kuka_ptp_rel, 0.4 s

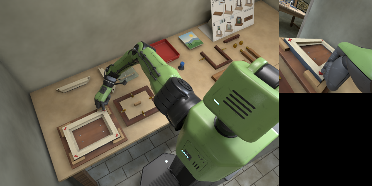R joints -49 62 58 57 51, 198 -535 872, 27 21 -94, 88 34 33, 0, tips 21 44 81, 17 47 124, 6 43 74, -10 40 66. Torso joints 821. Base. Camera 357 50 1922, -31 -45 -84, -82 57 1

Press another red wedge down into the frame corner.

PTP_REL {A1 1.02, A2 -1.56, A3 -0.72, A4 -1.22, A5 -0.04}
